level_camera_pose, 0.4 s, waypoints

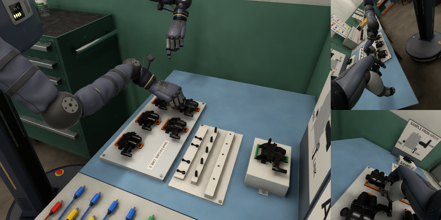R 39 529 756, 35 93 9, 86 -28 -43, 6, tips 15 32 124, 15 62 125, 7 44 69, -10 41 61, -22 40 55. L 25 431 1037, 0 100 0, 34 0 94, 45, tips 15 -6 124, 15 -88 126, 6 -44 74, -10 -40 66, -22 -39 60. Base. Camera 552, -1 59 81, 100 2 0
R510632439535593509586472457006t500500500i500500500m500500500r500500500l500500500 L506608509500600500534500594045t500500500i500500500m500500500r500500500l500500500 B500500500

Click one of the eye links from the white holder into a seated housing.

R510633439528595512588479457000t500503499i500496499 Lm500500499
